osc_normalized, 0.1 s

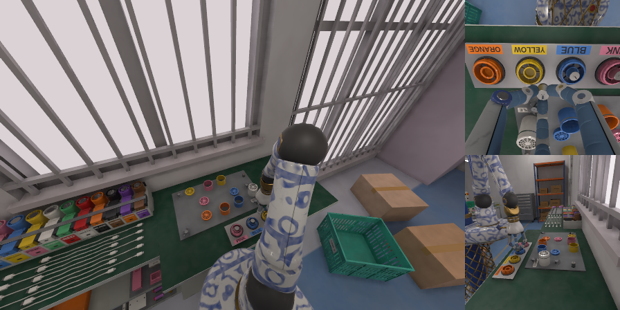R 354 -207 833, 0 1 -100, 49 87 1, 15, tips 0 -15 146, 14 8 146, -13 8 146. Base. Camera 17 115 1550, 70 -32 -63, -42 -91 0

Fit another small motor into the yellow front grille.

[-0.025, -0.032, -0.033, 0.000, 0.000, 0.000, 1.00, 0.000, 0.000, 0.000, 0.000, 0.000, 0.000, 0.000, 0.000, 0.000, 0.000, 0.000, 0.000]
